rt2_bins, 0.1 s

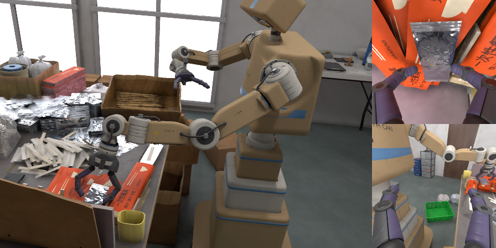R 330 -92 210, -35 93 -7, 93 36 0, 126, tips 0 -74 146, 0 74 147. L 585 498 44, 21 39 -89, -97 -2 -24, 58, tips 0 38 137, 0 -37 138. Camera 291 1254 725, 3 -89 -46, -99 -7 7

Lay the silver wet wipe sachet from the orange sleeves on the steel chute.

0 128 128 128 128 128 128 0 128 128 128 128 128 128 130 128 129 128 128 128 137 128 128 128 128 128 128
